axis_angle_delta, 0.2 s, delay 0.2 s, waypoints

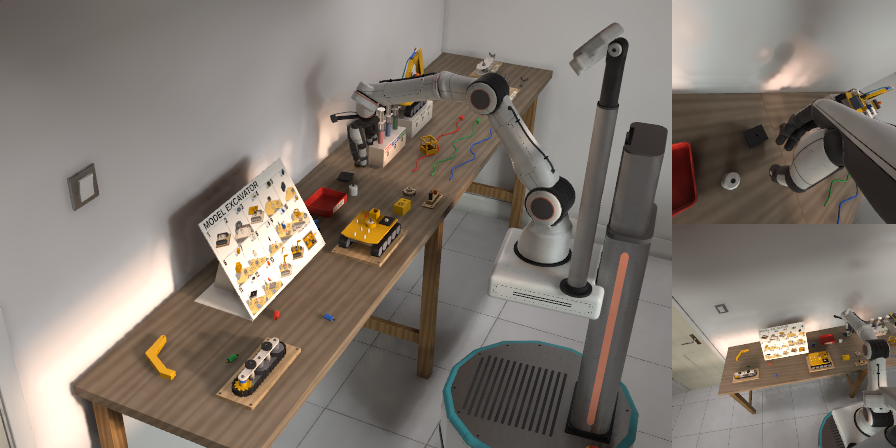R 721 -222 95, -15 3 -99, 54 -83 -11, 38, tips 22 37 177, 34 96 178, 9 96 178, -14 57 94, -30 56 84. Base. Camera -154 2231 1447, 31 -79 -53, -93 -37 0

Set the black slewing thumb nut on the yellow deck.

position: 2.0 -4.2 -0.6; rotation: -0.01 0.01 1.00 17.0; gripper: 3.8; thumb: 0.0 0.0 0.0; index: 0.0 0.0 0.0; ring: 0.0 0.0 -0.1; little: 0.0 0.0 0.0
